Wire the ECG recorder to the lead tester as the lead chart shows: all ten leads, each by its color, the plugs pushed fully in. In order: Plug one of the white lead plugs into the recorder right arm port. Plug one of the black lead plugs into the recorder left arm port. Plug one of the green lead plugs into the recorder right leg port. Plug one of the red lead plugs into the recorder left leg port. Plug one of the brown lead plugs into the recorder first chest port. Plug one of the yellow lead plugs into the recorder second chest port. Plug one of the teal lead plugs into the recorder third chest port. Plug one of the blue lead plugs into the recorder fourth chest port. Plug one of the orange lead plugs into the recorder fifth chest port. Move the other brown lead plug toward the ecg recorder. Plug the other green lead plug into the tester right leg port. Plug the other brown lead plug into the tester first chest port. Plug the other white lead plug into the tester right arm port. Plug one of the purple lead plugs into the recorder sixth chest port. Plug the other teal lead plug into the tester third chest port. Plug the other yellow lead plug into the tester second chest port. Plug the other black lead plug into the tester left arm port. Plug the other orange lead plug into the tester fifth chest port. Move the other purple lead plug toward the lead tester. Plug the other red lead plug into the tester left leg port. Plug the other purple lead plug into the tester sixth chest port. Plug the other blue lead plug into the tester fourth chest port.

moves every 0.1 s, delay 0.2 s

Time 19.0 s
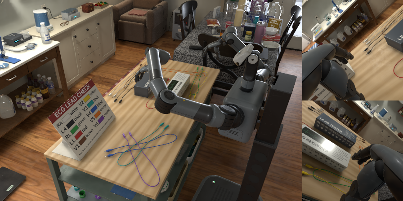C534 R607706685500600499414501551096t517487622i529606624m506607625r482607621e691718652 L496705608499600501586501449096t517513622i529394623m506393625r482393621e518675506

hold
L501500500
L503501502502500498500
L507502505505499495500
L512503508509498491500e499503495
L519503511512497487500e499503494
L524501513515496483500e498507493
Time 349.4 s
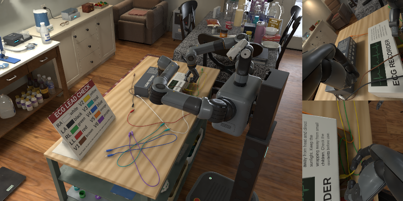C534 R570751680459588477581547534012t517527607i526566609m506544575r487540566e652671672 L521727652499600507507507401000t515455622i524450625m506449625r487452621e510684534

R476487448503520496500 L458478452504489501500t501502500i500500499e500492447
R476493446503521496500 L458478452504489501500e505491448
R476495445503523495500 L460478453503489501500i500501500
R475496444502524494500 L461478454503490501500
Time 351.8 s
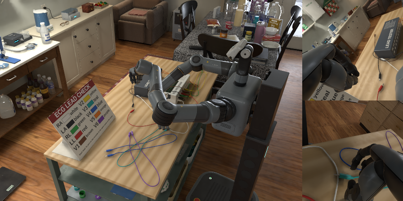C534 R523771574519598509514507401012t517527607i526566609m506544575r487540566e574691637 L480704603492598519541520411000t515458622i524448625m506449625r487448621e515676485

hold
R501501499
R502502498500499500500
R502504499
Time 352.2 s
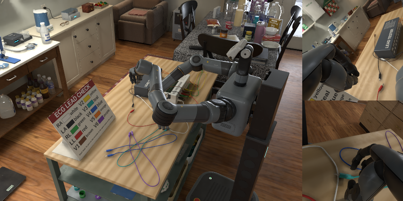C534 R523771575519598509514507401012t517527607i526566609m506544575r487540566e574691637 L480704603492598518542520411000t515458622i524448625m506449625r487448621e515676485

R502505499
R503505498500499500500 Li500502499
R503505498
R501505499 Li500501500
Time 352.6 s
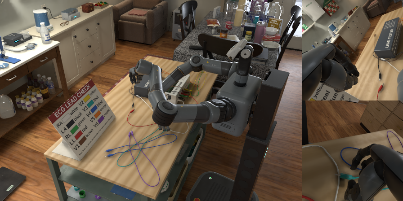C534 R523773574519598510515507401012t517527607i526566609m506544575r487540566e574692637 L480704603492598519542520411000t515458622i524448625m506449625r487448621e515676485

R500506500 Li500501500
R500506501
R501505501
R501505500
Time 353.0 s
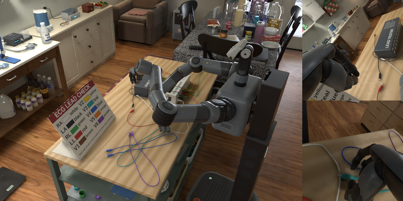C534 R524775573519598510516507402012t517527607i526566609m506544575r487540566e573693636 L480704603492598519542520411000t515458622i524448625m506449625r487448621e515676485

R500505500
R500505500
R500506500
R500505500
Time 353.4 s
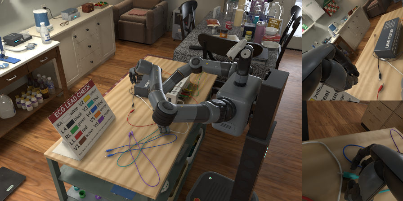C534 R524777574519598510516507402012t517527607i526566609m506544575r487540566e573695636 L480704603492598519542520411000t515458622i524448625m506449625r487448621e515676485

R500499501
hold
hold
hold
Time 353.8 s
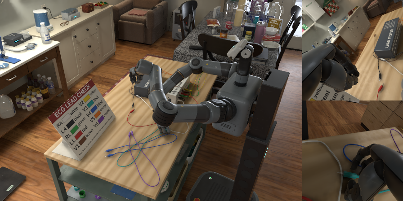C534 R524778574519598509516506401011t517527607i526565609m506544575r487540566e573695636 L480703603491598519541520411000t515458622i524448625m506449625r487448621e515676485

hold
hold
Rt500504501i500495500
Lt501499499
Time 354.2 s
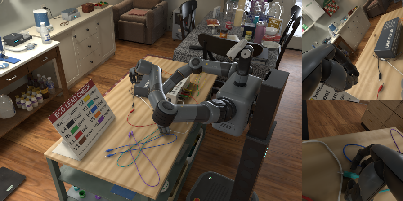C534 R524778574519598510516507401011t517527607i526566609m506544575r487540566e573695636 L480704603492598519542520411000t515458622i524448625m506449625r487448621e515676485

R500500500500501499500t500504500i500495500 Li500502499
Ri500495500
Rt500502500i500495500 Lt501498500
Ri500494500 Li500501500
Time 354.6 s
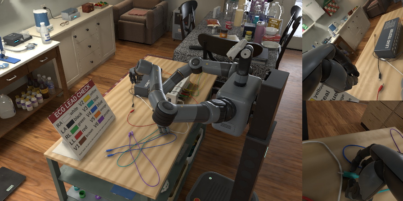C534 R524778574520598509515507401005t518531608i525561609m506544575r487540566e573695636 L480704603492598519542520411000t515459622i524449625m506449625r487448621e515676485

Rt500503500i500494500
Rt500501500i500499500
R501501500t501506497i500494496m500500499r500501499
Rt501513494i499488492m500500497r500500497
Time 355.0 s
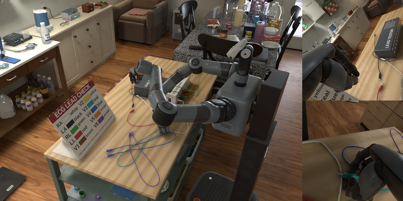C534 R524778573520598509515506401001t517532608i525556610m506544575r487540566e573695636 L480704603492598519542520411000t516458622i524448625m506449625r487448621e515676485

R500501501t503518491i499483489
Rt503516492m500500497r500500497
Rt504516492m500500497r500500497
Rt504515493i499486491m500500497r500500497
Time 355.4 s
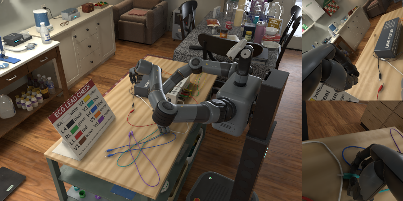C534 R524778574520598509515506401000t516535607i525554609m506544572r487540564e573695636 L480704603492598519542520411000t516458622i524448625m506449625r487448621e515676485

R500501500t504516492i499484489m500500497r500500497
R502495504501499501500m500500497r500500497
R506482511501498501500m500500497
R511472522501493501500i499485490m500500497r500501498
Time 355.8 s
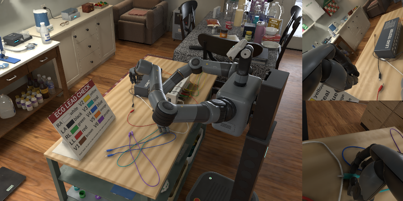C534 R524778574520598509515506401000t515535607i525554609m506544569r487540560e573695636 L480704603492598519542520411000t516458622i524448625m506449625r487448621e515676485

R518469535503483502500t504512494i499488492m500500497
R524471546504475503500t505514493i499486491r500501499
R527474551505471503500t505515493i499485490m500501498r500501499
R528477553505468504500t505516492i499484489r500501499
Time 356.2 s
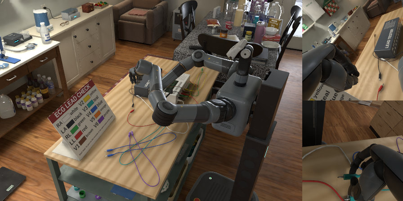C534 R530766586514598516532511406000t514535607i525554609m506544565r487541558e577686643 L480704603492598519541520411000t516458622i524448625m506449625r487448621e515676485

R528481552505467504500r500501499
R527483551505467505500 L505502505
R527484550504466505500r500501500 L515506517500501500500
R526486549502466505500e536478519 L526511529499503499500
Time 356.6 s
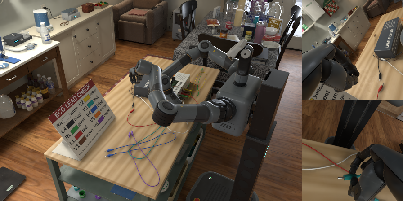C534 R542757609497597525570520431000t514535607i524553609m506545563r486542556e588675652 L480704603492598519542520411000t516458622i524448625m506449625r487448621e515676485

R526487550501466506500 L535517540498505499500
R526488551501467506500 L539520546497507499500
R526488551501467506500 L541521548496509499500e489505545
R525489550500468505500 L541521547496510499500e493503548
